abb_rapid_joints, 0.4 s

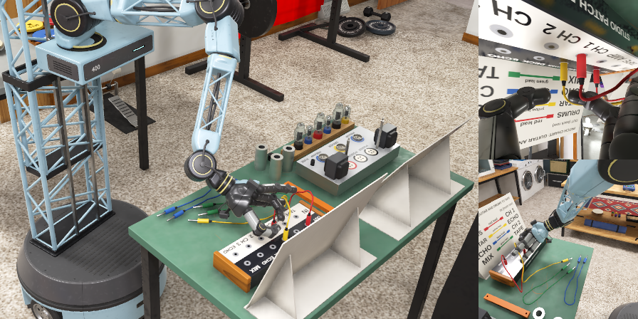R joints -14 75 -43 97 -35 -67 -40, 920 -125 114, 82 26 -51, -29 96 3, 27, tips 0 -24 158, 30 122 159, 0 26 160, -30 125 157. Torso joints 646. Base. Camera 1485 -1294 1184, -43 71 -55, 83 55 5
MoveAbsJ [-14.3,75.2,-43.4,96.9,-34.8,-66.8,-39.7], vmax, fine, tool0;
g_MoveTo 26.8;
Set_thumb [0.0,-24.2,157.5];
Set_index [30.3,122.1,159.4];
Set_middle [0.0,26.0,160.4];
Set_ring [-30.3,124.6,156.7];
Set_torso [646.1];
Set_base [0.0,0.0,0.0];

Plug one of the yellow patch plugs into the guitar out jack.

MoveAbsJ [-14.6,73.3,-52.6,92.9,-56.6,-60.6,-31.0], vmax, fine, tool0;
g_MoveTo 21.2;
Set_thumb [0.0,-24.2,157.8];
Set_index [30.3,125.6,155.9];
Set_middle [0.0,20.8,159.6];
Set_ring [-30.3,124.7,156.5];
Set_torso [647.5];
